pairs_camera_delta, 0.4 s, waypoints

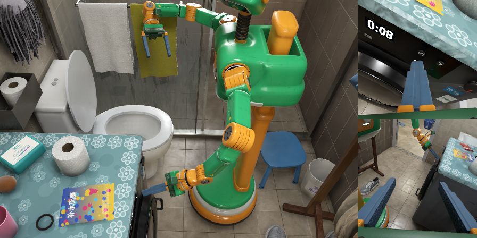R -84 -272 1251, 21 93 -29, -94 11 -32, 80. L -115 260 1057, -87 35 36, -28 -93 22, 0. Camera 1751, 0 -67 -74

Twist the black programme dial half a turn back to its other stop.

R: position x=+1 y=+0 z=-1 rotation rx=+0.0 ry=-0.1 rz=+0.1 | L: position x=+25 y=-30 z=+33 rotation rx=+8.6 ry=-8.9 rz=+7.9 grip=+48
